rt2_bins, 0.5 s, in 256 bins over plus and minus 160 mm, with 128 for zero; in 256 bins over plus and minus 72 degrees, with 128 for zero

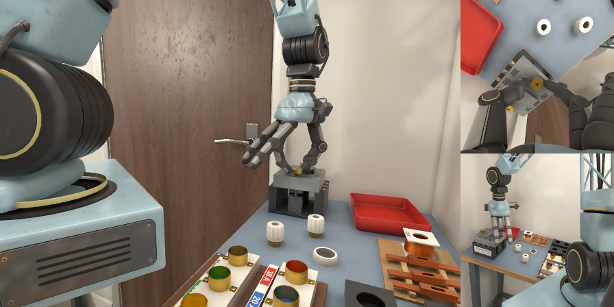R 558 33 131, -2 1 -100, -95 30 2, 26, tips 0 -25 176, 30 124 157, 0 24 178, -30 124 157. Camera 88 -397 264, 53 83 -17, 84 -54 0

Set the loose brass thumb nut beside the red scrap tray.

0 128 128 128 128 128 128 246 128 136 124 128 122 133 128 116 123 128 124 131
